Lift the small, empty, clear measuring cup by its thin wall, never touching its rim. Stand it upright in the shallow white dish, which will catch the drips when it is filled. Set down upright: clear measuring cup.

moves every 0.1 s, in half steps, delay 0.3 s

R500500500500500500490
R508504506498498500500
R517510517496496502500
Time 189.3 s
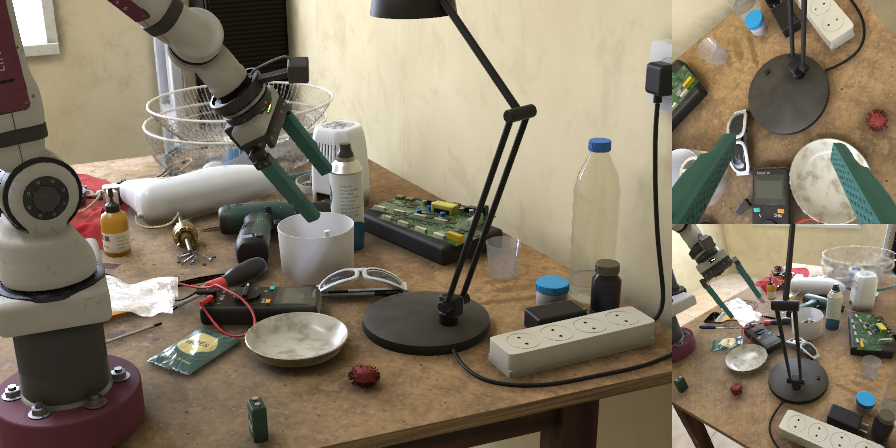C520 R493595525552582524482538409080

R534520536492490501500
R553530555490486501500
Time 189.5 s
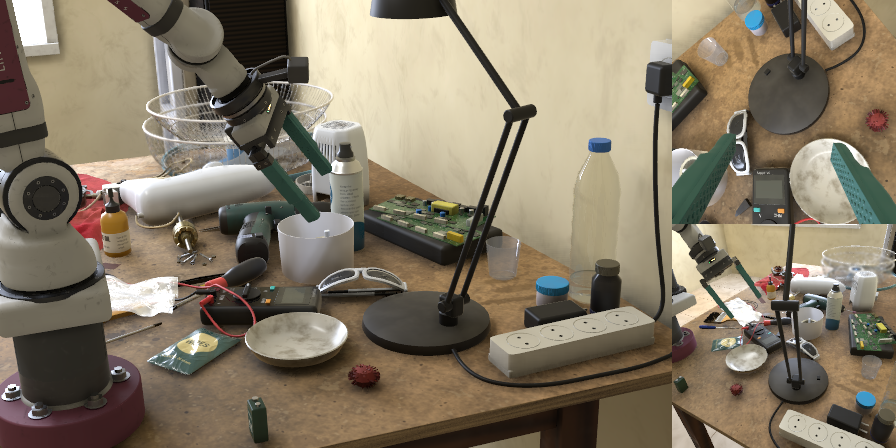C520 R493595525552582524482538409073

R564538566488484501500
R570542571486482499500
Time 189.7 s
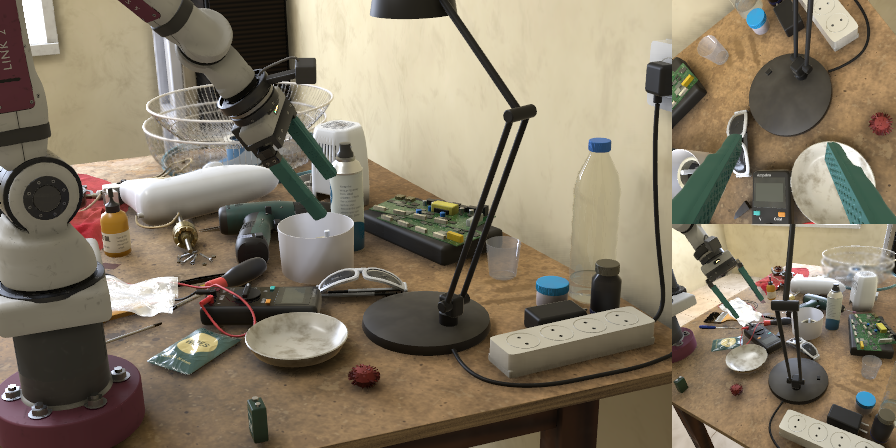C520 R495597527551583523484536408070

R570542573486480495500
R571542575488480493500
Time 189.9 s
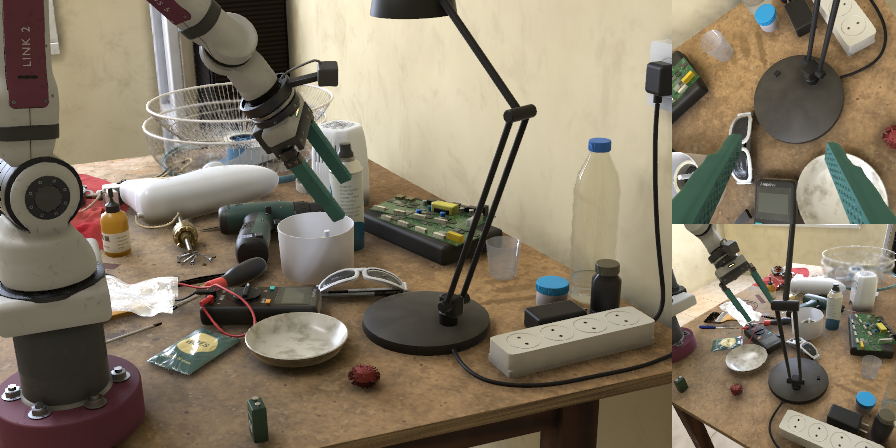C520 R501600534549584522489531406070

R571542575489482491500
R574542573489484491500
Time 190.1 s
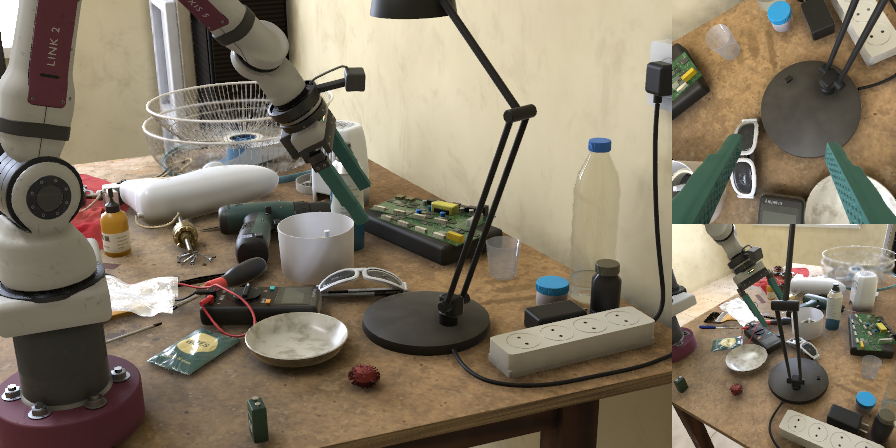C520 R508605541548585520495526404070

R576544571489484489500
R578544569489484485500
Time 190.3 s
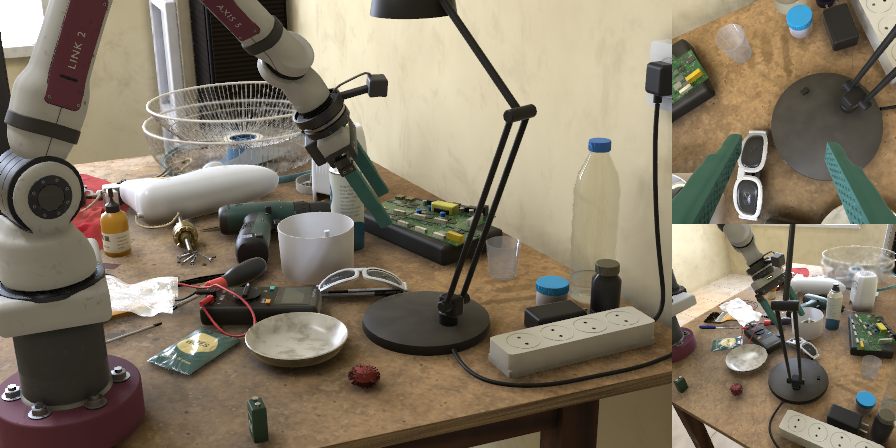C520 R516610549548585520502521402070

R578546567489486483500
R578546565489488483500
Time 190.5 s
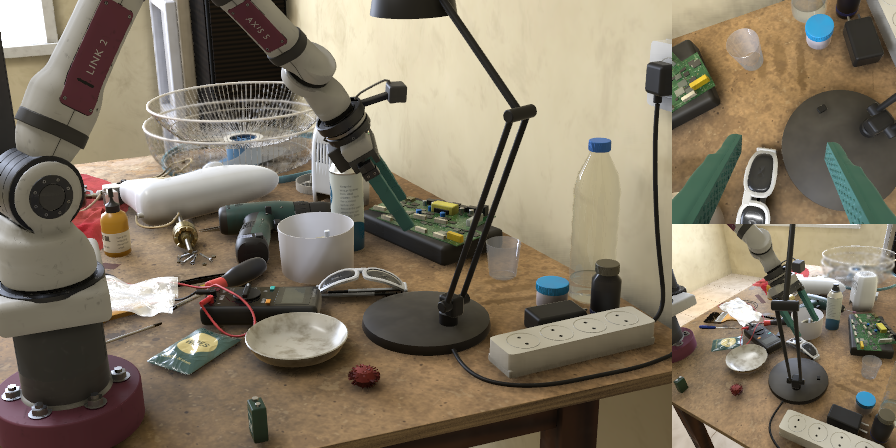C520 R523614556549585518508517402070

R574546559489490481500
R567544550491490481500
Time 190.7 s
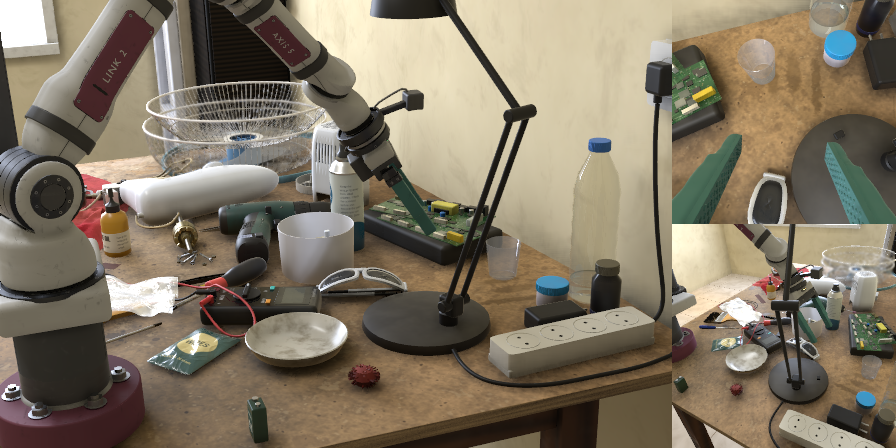C520 R531619564552584517514511402070

R552534535495494486500
R535522522497496490500
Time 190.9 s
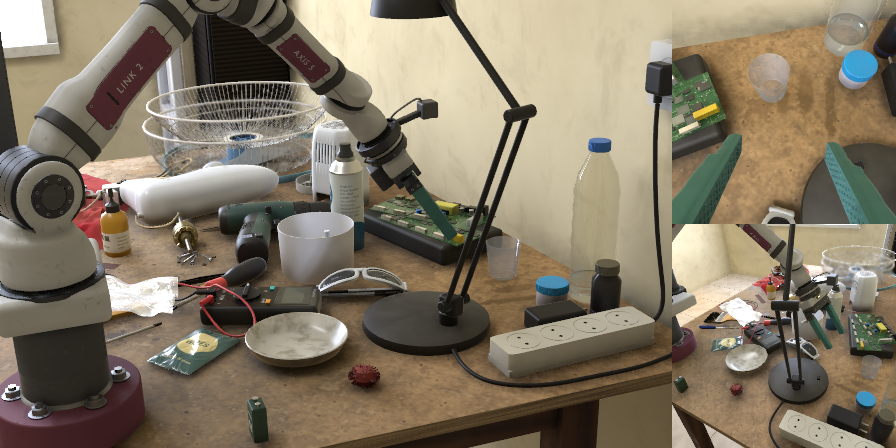C520 R539625570556582515518506402070

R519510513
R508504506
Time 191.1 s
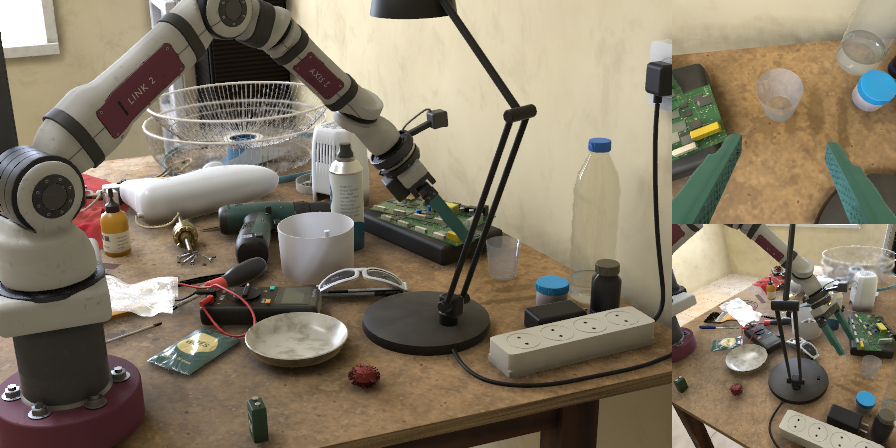C520 R545629575560579514521502402070

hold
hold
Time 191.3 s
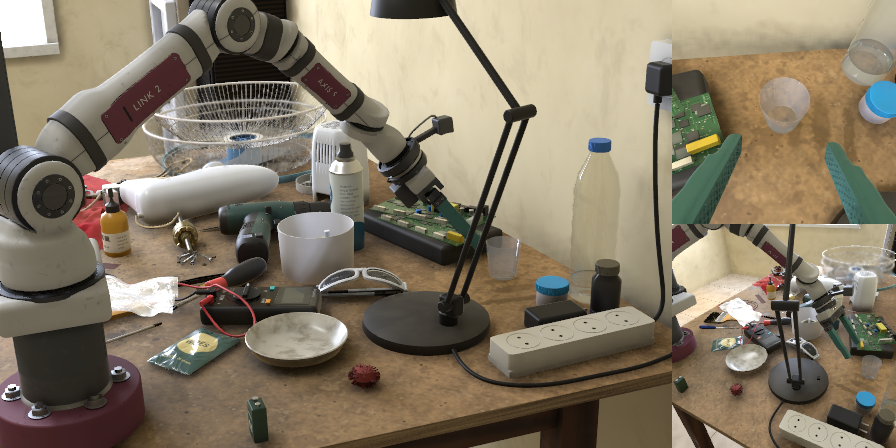C520 R548632577562577514522500402070

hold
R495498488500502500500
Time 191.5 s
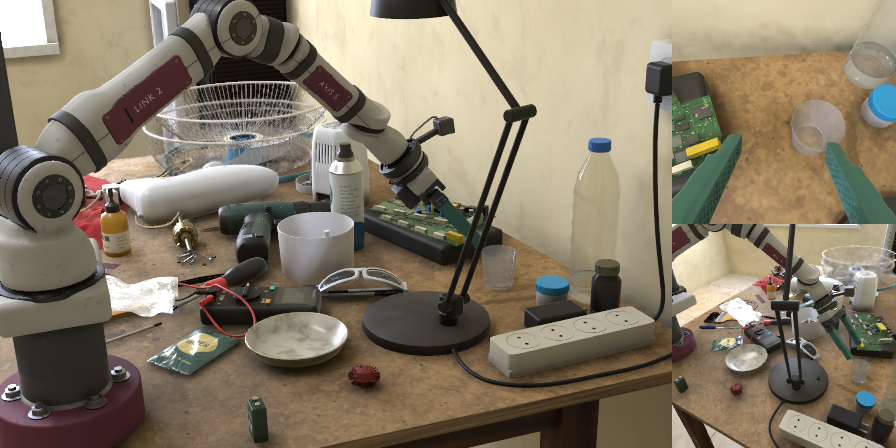C520 R548632577562577514522500403070

R490496471500506500500
R483496455500510500500
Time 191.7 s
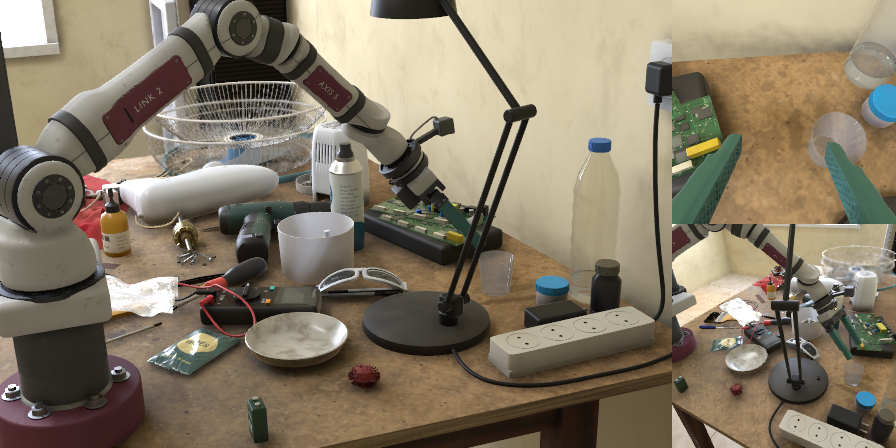C520 R548632577562577514522500403070

R477500446500514500500
R481502451500512500500
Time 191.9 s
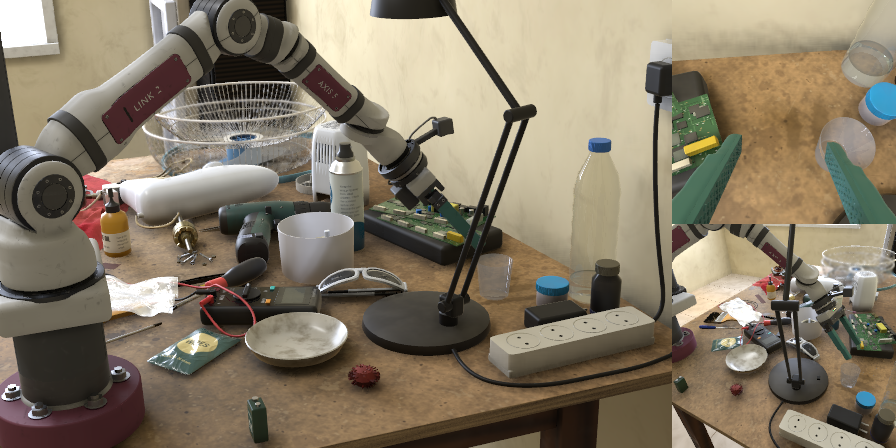C520 R547631575563577514521500402070

R486504463500510500500
R491504479
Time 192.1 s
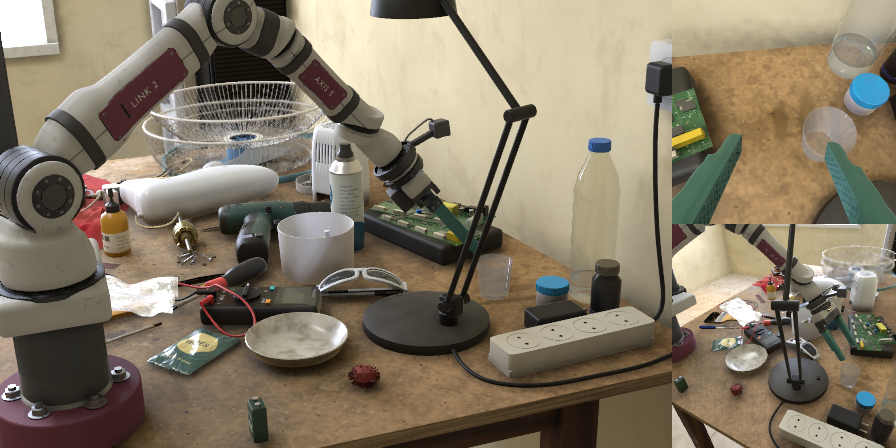C520 R546631571563577512518500402070

R496500494498502500500
hold
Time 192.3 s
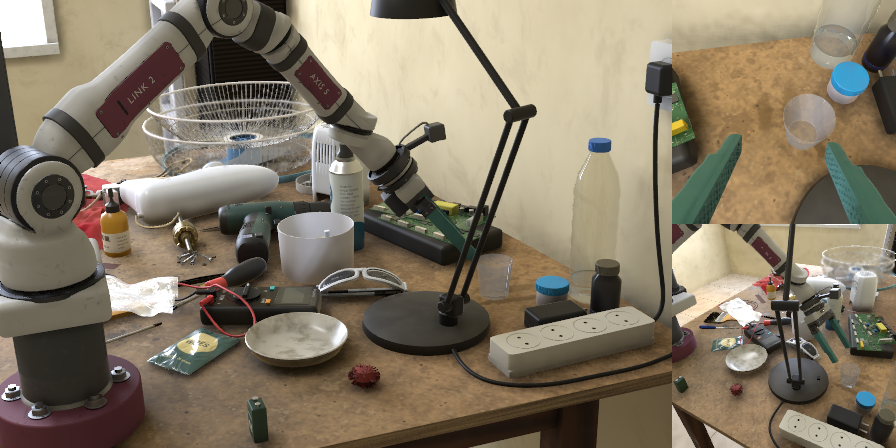C520 R544631566564577509514501401070

hold
R509506491500496500500
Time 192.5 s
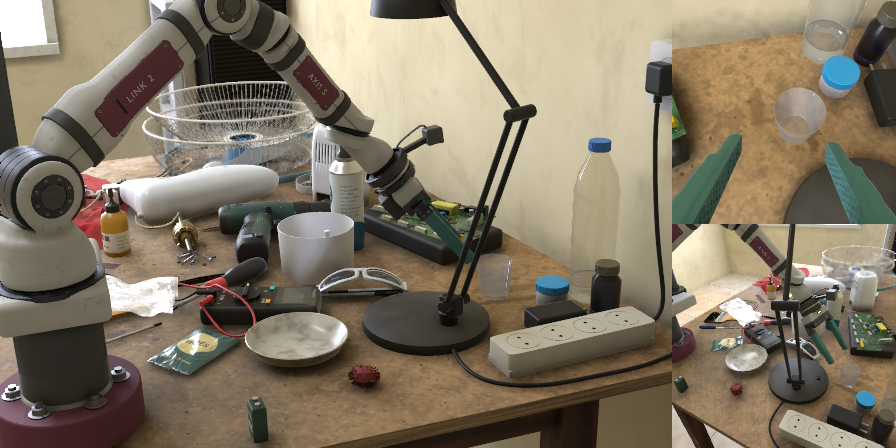C520 R543632564564577508512501401070

R517514481500492500497
R525528482500488500500
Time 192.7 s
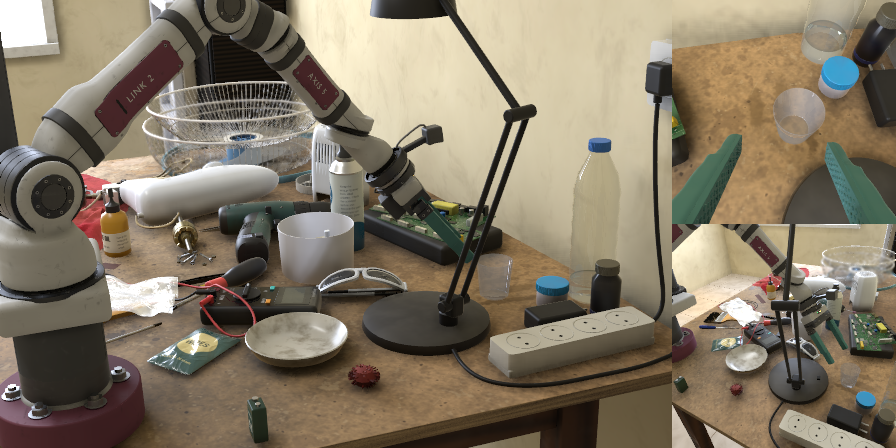C520 R543631564564576508512500401070

R527542490500486500500
R528546498500490500497
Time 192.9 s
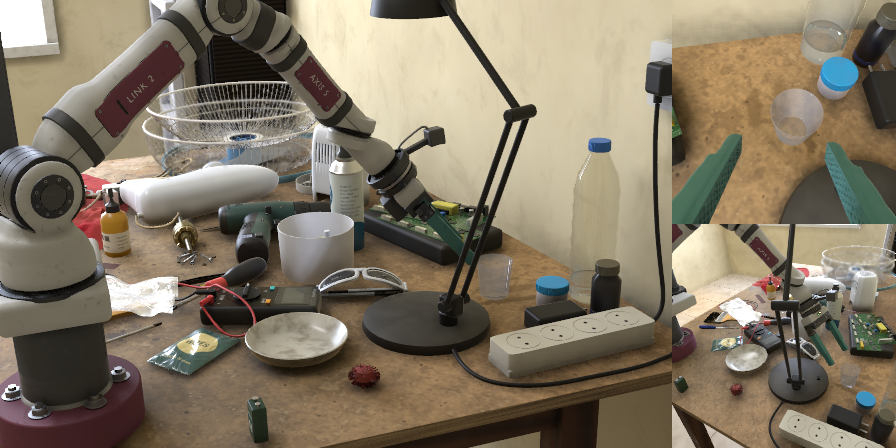C520 R544632563564577509514500401070

R530544504500494500500
R528536506500498500497
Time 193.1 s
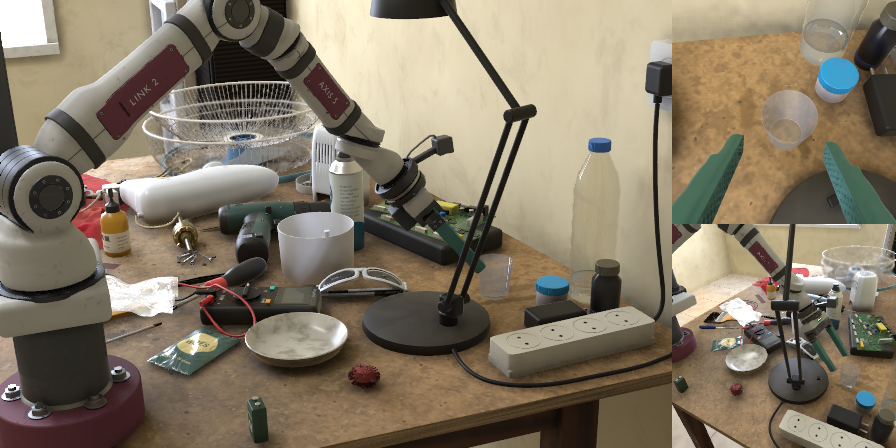C520 R547636561563577512518500402067

R524528506
R516518503500500498497
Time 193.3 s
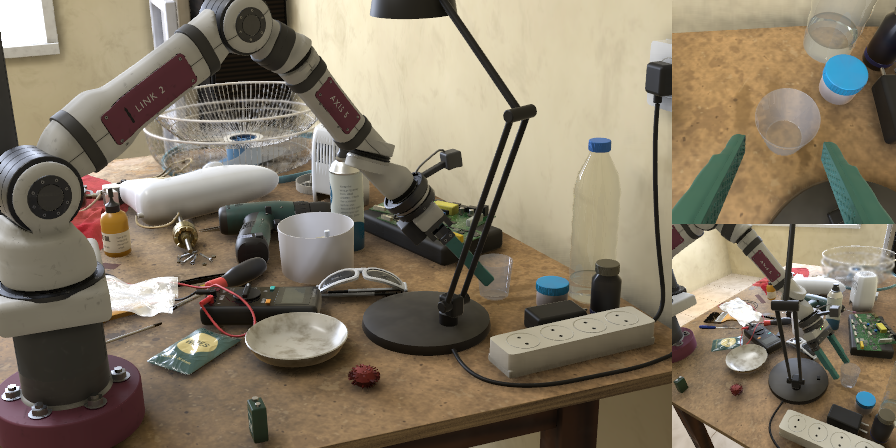C520 R550641561563577514521500402064

R510510503
hold
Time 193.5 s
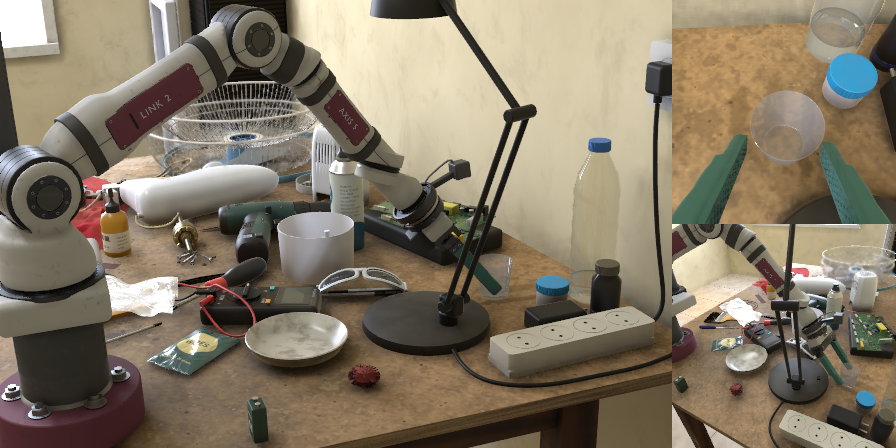C520 R553645562562577514522500402061

hold
hold
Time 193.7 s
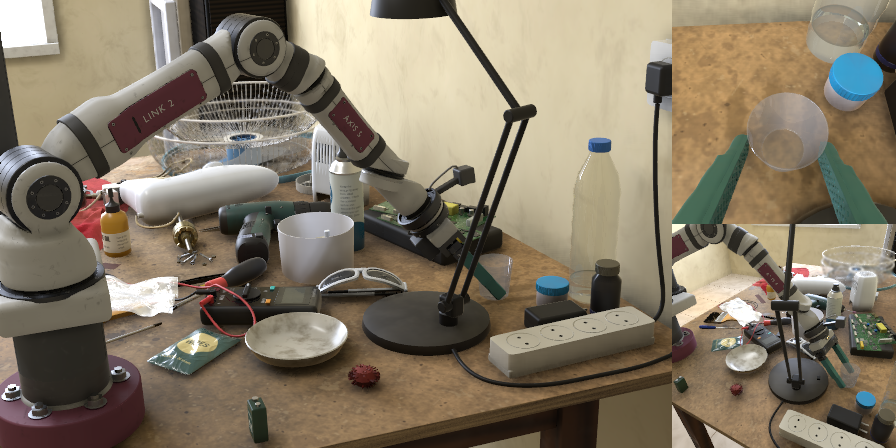C520 R554646562563577514522500402058

R500500500500500500497
R500500500500500500496
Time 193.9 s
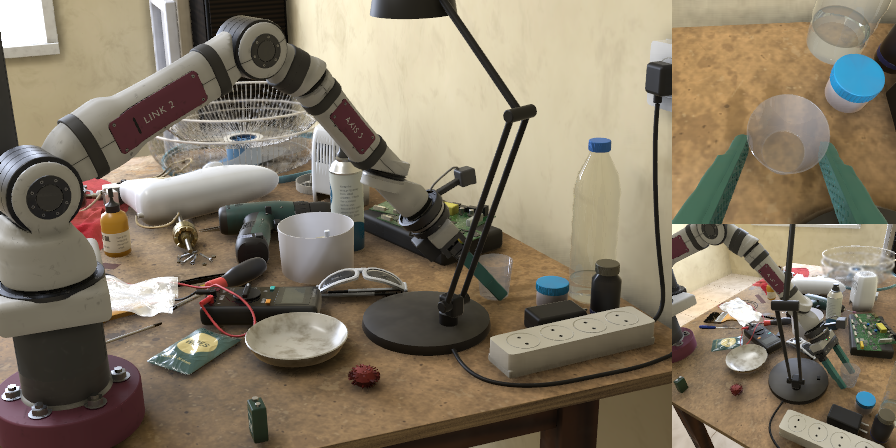C520 R554646562563576514522500402058

hold
R500500500500500500497
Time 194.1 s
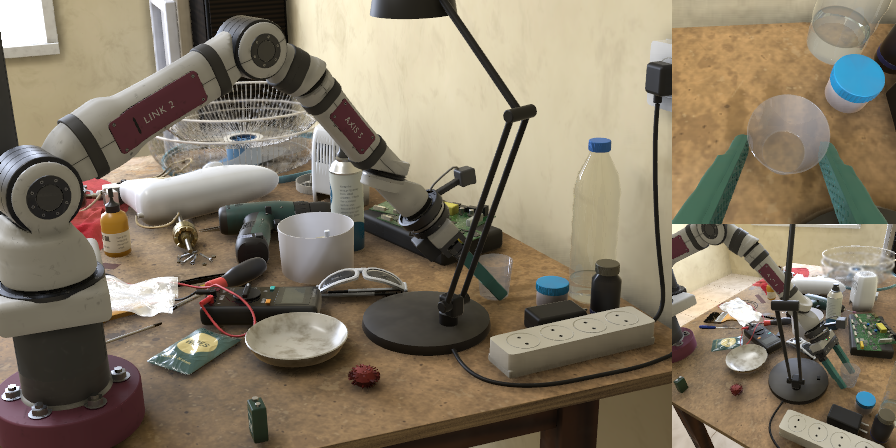C520 R554646562563576514522500402055

hold
R500500500500500500497
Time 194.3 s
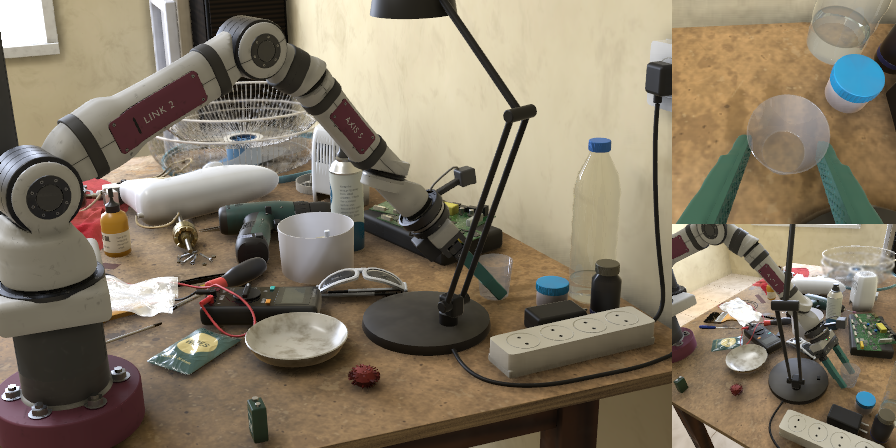C520 R554646562563576514522500402054

hold
R500500500500500500497
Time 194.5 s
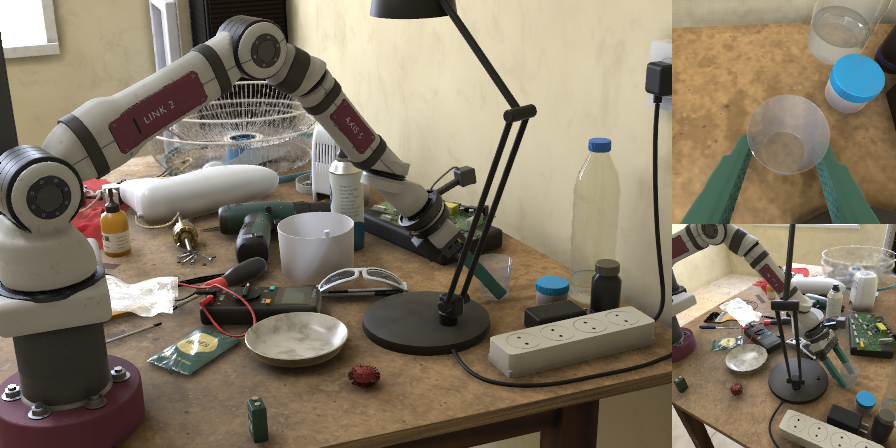C520 R554646562563576514522500402051

hold
hold
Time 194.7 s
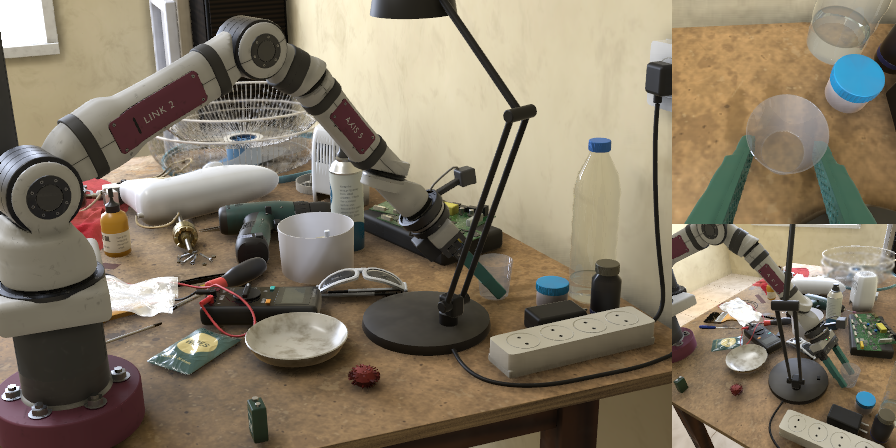C520 R554646562563576514522500402048

R500498500
R500490500
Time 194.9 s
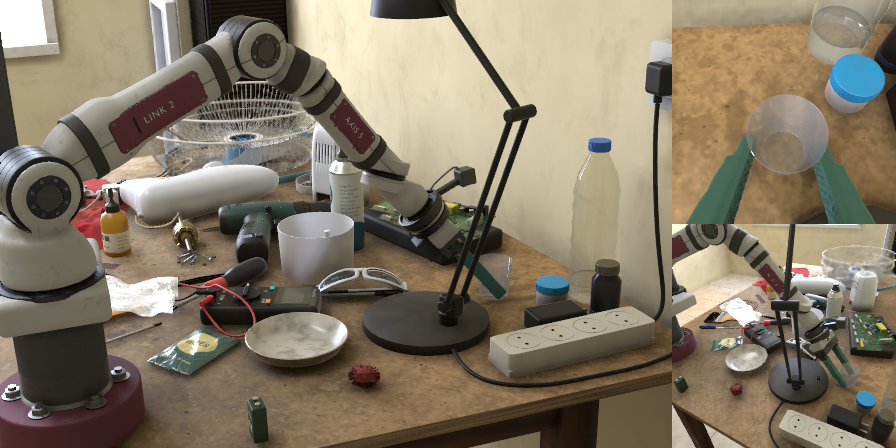C520 R554646562563576514522500402046

R498478498
R488460493
R481448489
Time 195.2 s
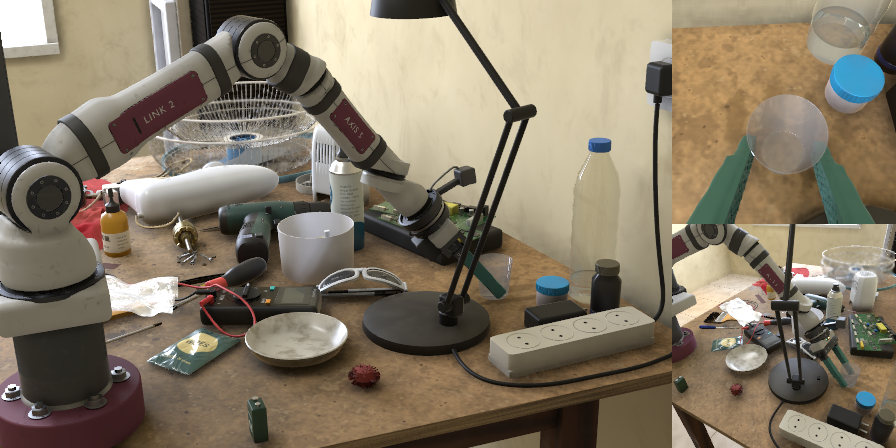C520 R554646562563576514522500402046

R477456487
R477474487500500502500
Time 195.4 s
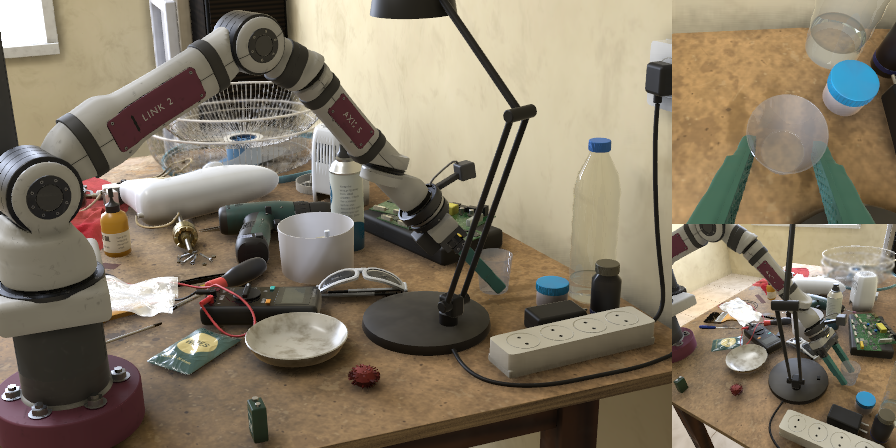C520 R554643562563576514522500402046

R484488493
hold
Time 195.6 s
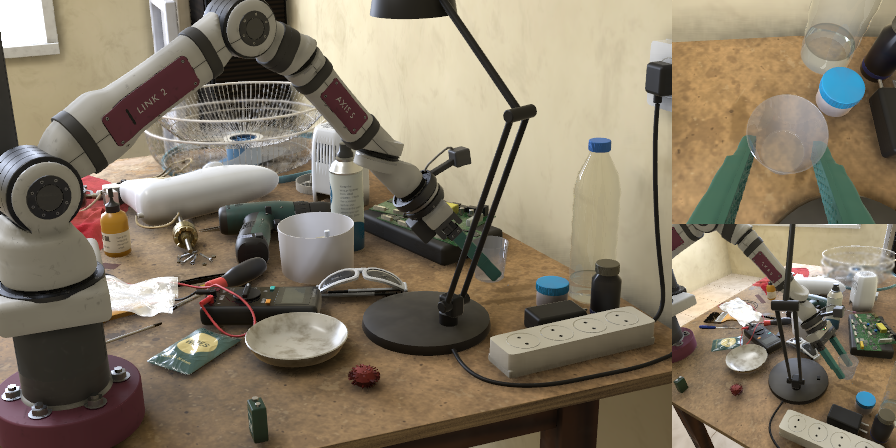C520 R552637561563576514522500402046

hold
hold
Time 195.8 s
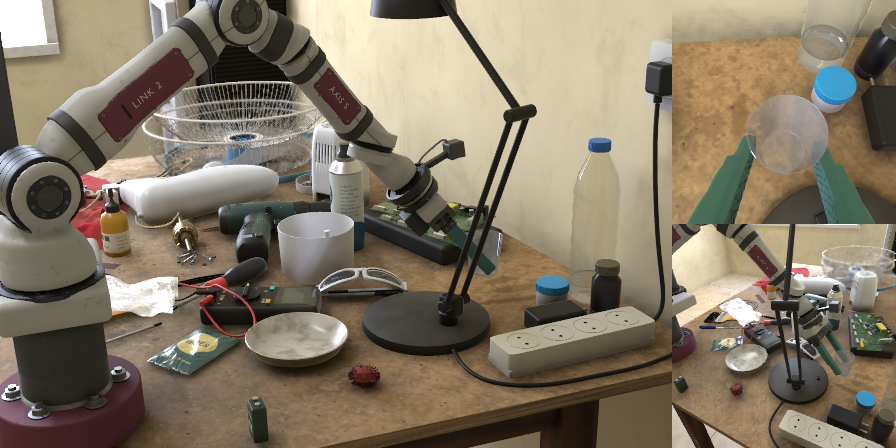C520 R550635559563577514522500402046

R488496493500504500500
R471490486500510500500
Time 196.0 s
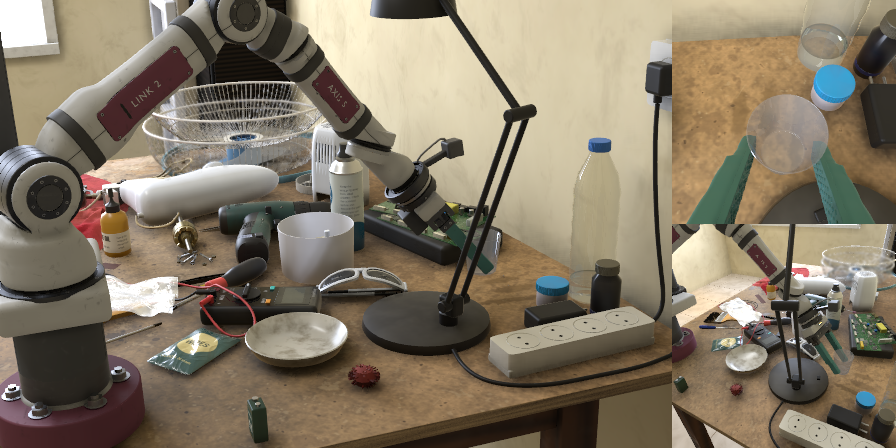C520 R549635559563577514522500402046

R448482475500516500500
R428478465500522500500
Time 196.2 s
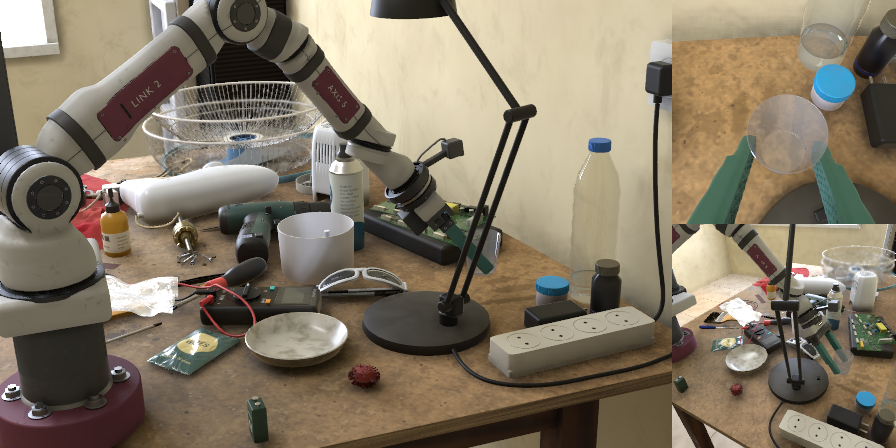C520 R549635559563577514522500402046

R416480459500526500500
R411484454498526500500
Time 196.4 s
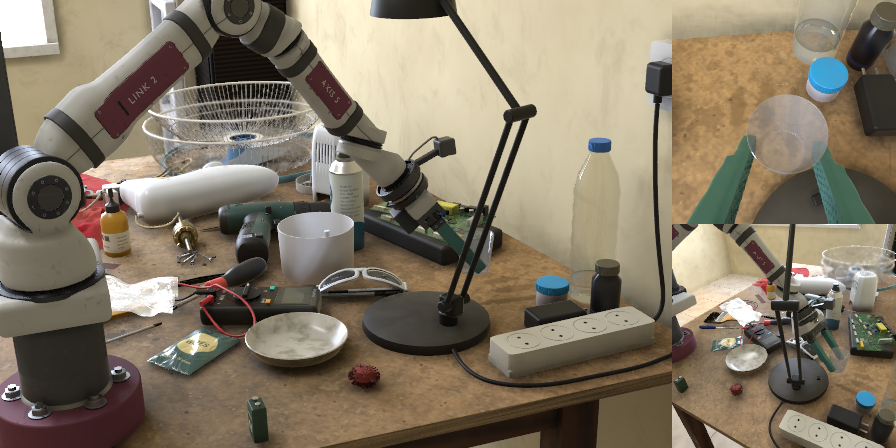C520 R545634557563577511518500402046

R411486450498526502500
R409490450498526502500
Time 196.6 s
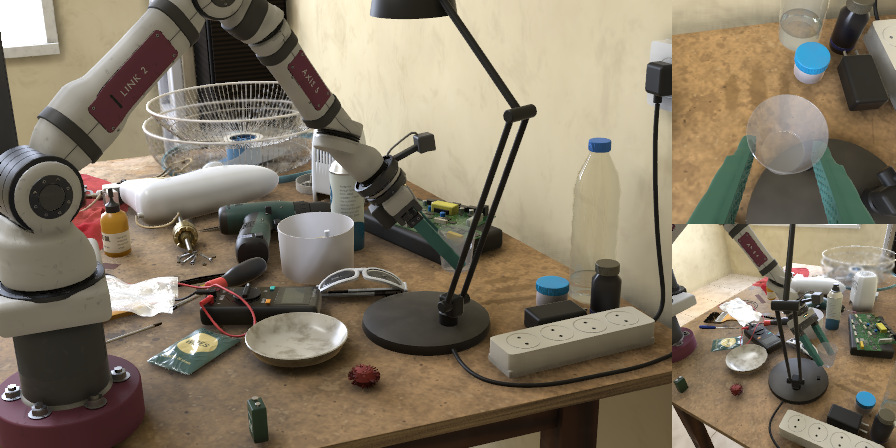C520 R537631553564576507509501400046

R409494450500524502500
R409498450500524502500
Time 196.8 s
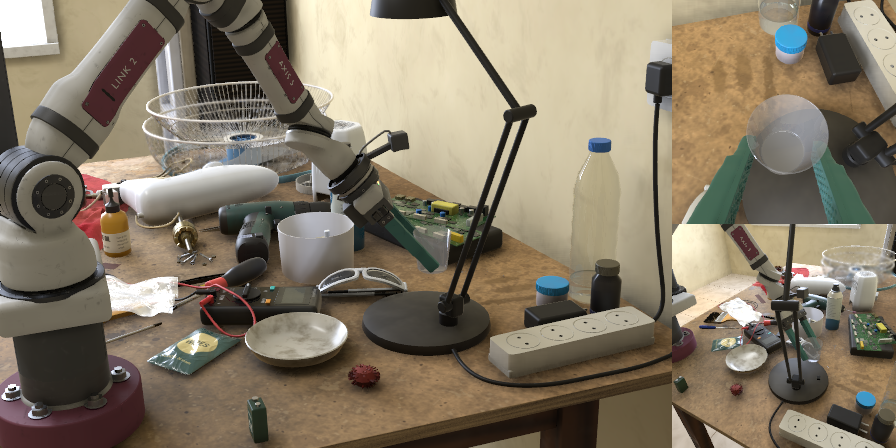C520 R528629549565576501501500400046

R409504448498524502500
R409510448498524502500
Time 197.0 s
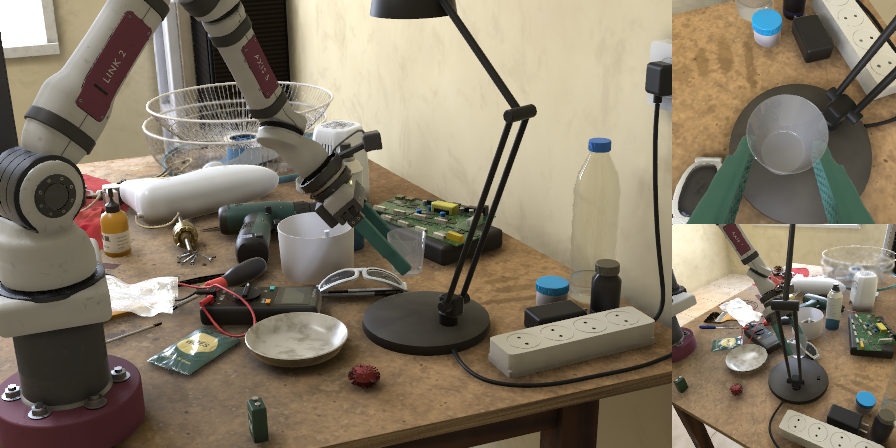C520 R519628544565576495492500400046

R409516448498524502500
R413522450498522502500
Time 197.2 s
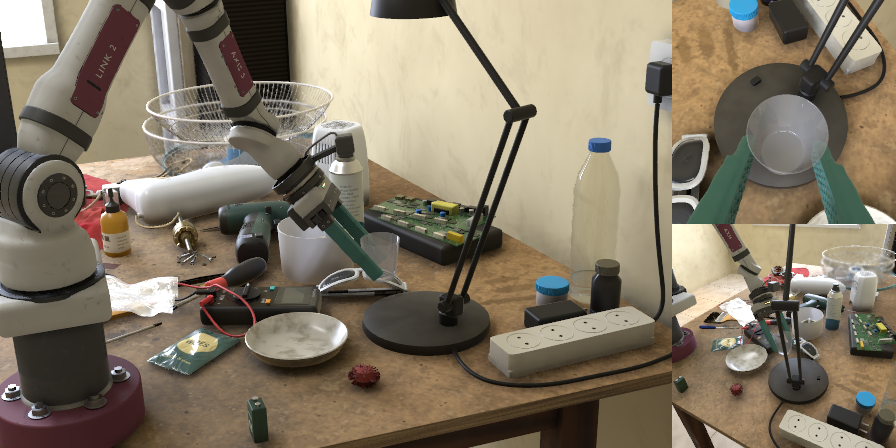C520 R509628538564576490484501401046

R423528455498520502500
R434530462500518502500
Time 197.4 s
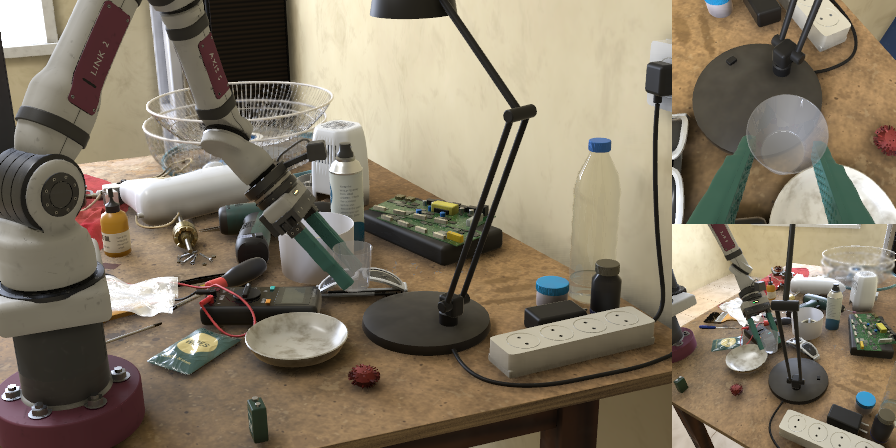C520 R500629533563576485476501403046

R456526473500514502500
R473518482498510502500
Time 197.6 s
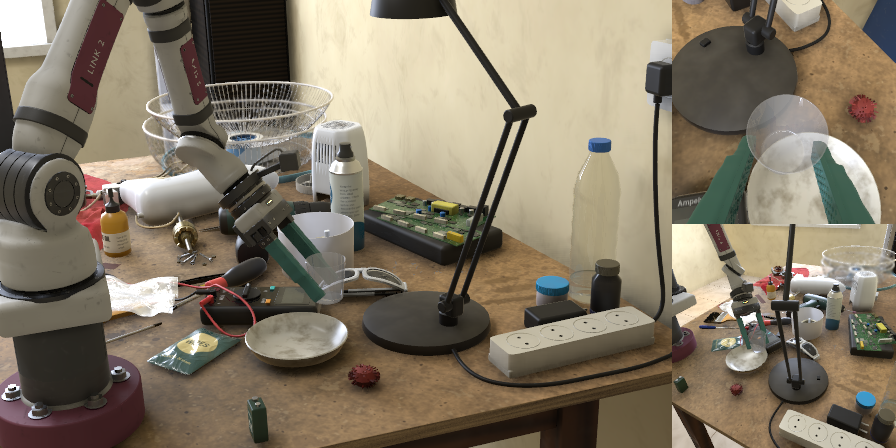C520 R491631528562576480469501405046

R489510491
R496504498
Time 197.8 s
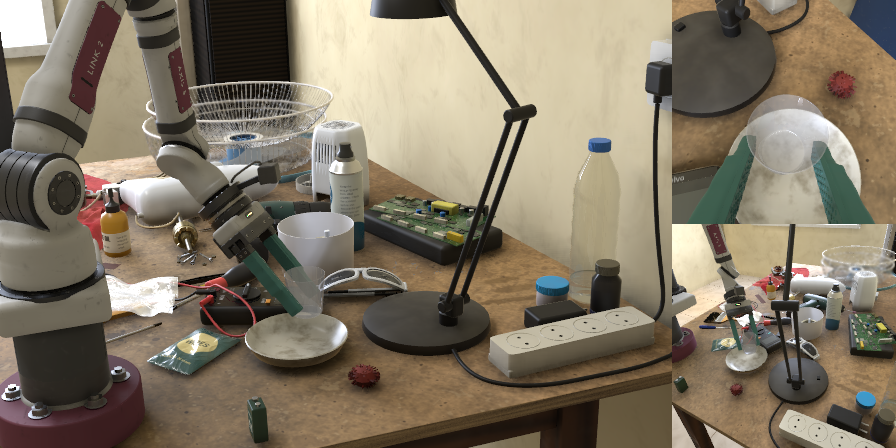C520 R485634525560576477464501407046

hold
hold
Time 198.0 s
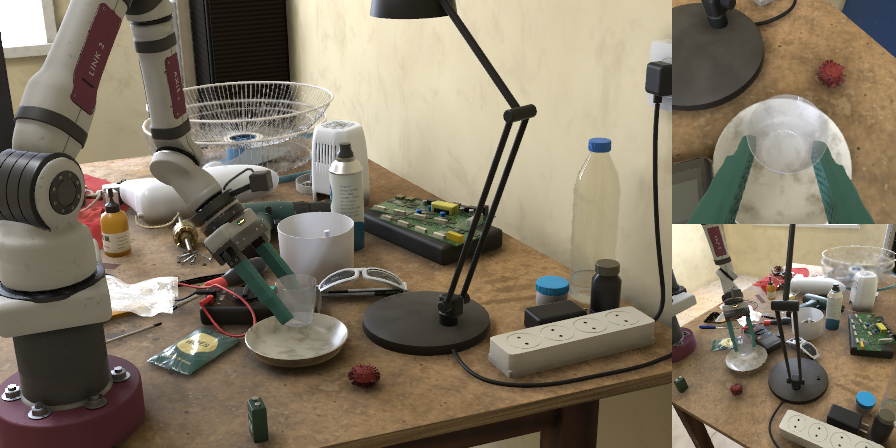C520 R483636523560576475461500408046

R500510500
R500522500
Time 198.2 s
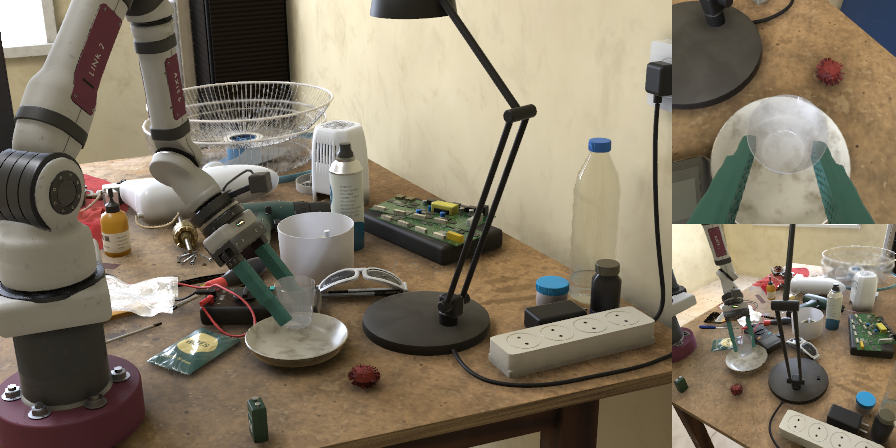C520 R483636523559576474461500408046

R500530500
R500532500
R498530500
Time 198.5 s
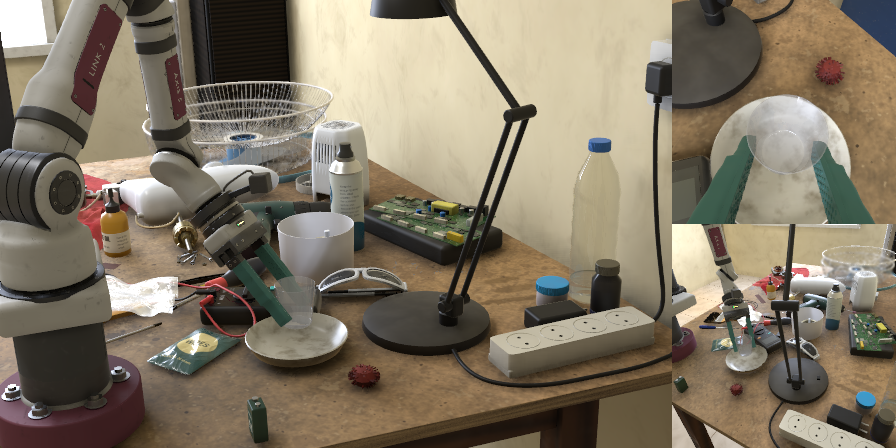C520 R483637523559577474461500408046

R498526500
R500518500
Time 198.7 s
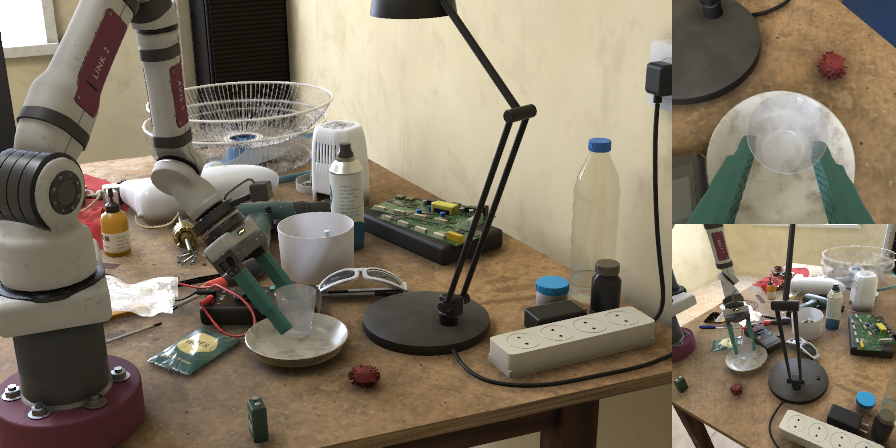C520 R483640523559576474460499408046

R500510500
R500504500
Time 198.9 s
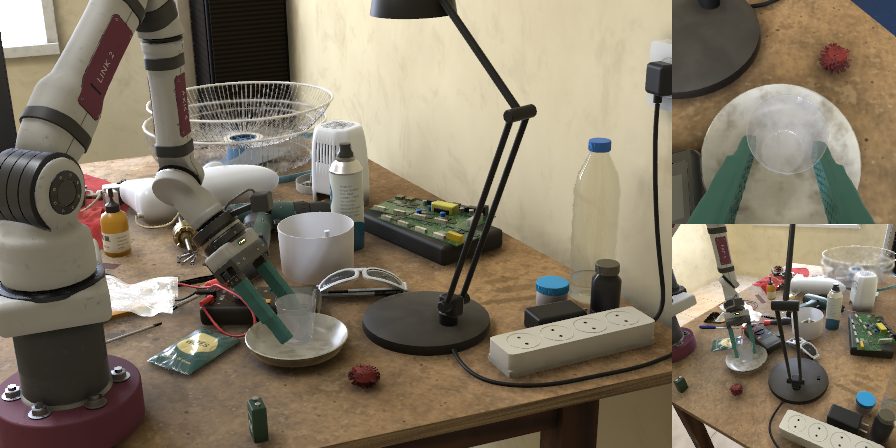C520 R483643523559576474460499408046

hold
hold
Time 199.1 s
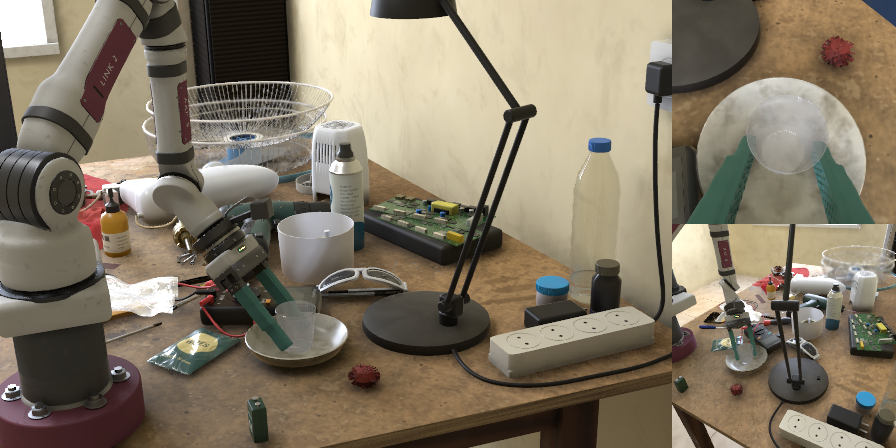C520 R483645523559576474461499408046

R500502500502500500518
hold
hold
